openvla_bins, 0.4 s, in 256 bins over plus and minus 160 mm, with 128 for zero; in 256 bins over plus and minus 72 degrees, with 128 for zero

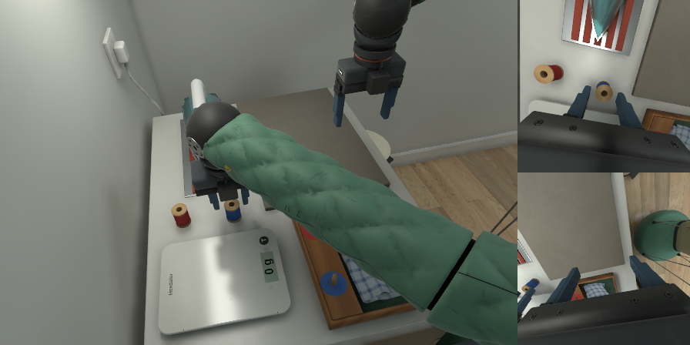R 209 -115 684, 7 70 71, 98 -17 8, 90. L -56 55 668, 3 55 83, 98 -17 8, 46. Base. Camera 566, -6 -70 -71

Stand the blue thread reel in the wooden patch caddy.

128 128 128 128 128 128 208 129 141 141 128 128 128 108 128 128 128
